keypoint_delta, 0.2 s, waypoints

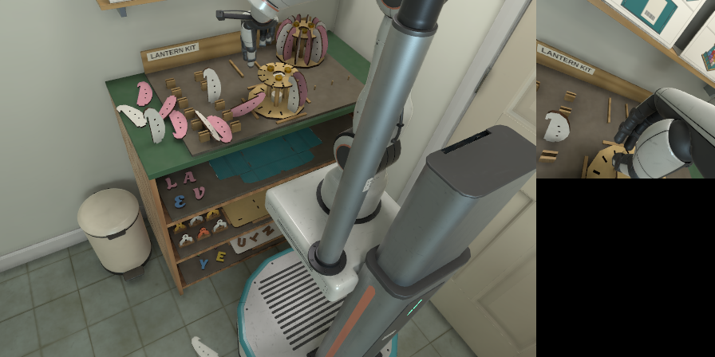R -14 645 1062, 0 100 3, -12 -3 99, 13, tips 21 49 177, 34 84 178, 9 84 178, -14 57 94, -30 56 84. Base. Camera 1699, 5 75 65, 100 -7 0

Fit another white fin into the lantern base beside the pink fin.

R448503502501500492491500499t499500500i500500500m500500500r500500500l500500500 B500500500
